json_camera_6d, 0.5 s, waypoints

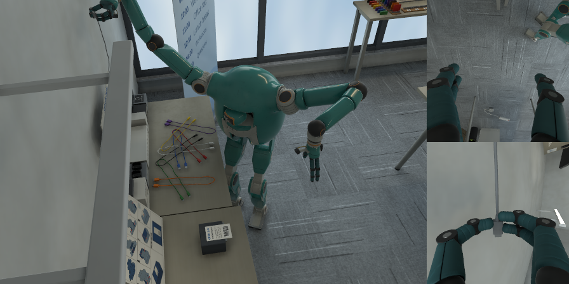R -537 -566 1748, -42 77 -49, 90 28 -34, 9, tips 0 -15 130, 12 8 130, -12 13 131. L 444 114 1765, 5 73 68, -12 -67 73, 126, tips 0 75 145, 12 -74 147, -12 -74 147. Base. Camera 2312, -5 -73 -69
{"right": {"position": [-0.537, -0.566, 1.748], "rotation": [0.129, 0.580, 0.804, 0.898, 0.276, -0.343], "gripper": 0.009, "thumb": [0.000, -0.015, 0.130], "index": [0.012, 0.008, 0.130], "middle": [-0.012, 0.013, 0.131]}, "left": {"position": [0.444, 0.114, 1.765], "rotation": [-0.992, 0.118, -0.054, -0.120, -0.670, 0.733], "gripper": 0.126, "thumb": [0.000, 0.075, 0.145], "index": [0.012, -0.074, 0.147], "middle": [-0.012, -0.074, 0.147]}, "base": [0.000, 0.000, 0.000]}

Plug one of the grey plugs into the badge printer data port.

{"right": {"position": [-0.538, -0.566, 1.748], "rotation": [0.129, 0.580, 0.804, 0.898, 0.275, -0.342], "gripper": 0.000, "thumb": [0.000, -0.007, 0.125], "index": [0.012, 0.002, 0.127], "middle": [-0.012, 0.005, 0.127]}, "left": {"position": [0.444, 0.115, 1.765], "rotation": [-0.992, 0.118, -0.054, -0.120, -0.670, 0.733], "gripper": 0.126, "thumb": [0.000, 0.075, 0.145], "index": [0.012, -0.074, 0.147], "middle": [-0.012, -0.074, 0.147]}, "base": [0.000, 0.000, 0.000]}
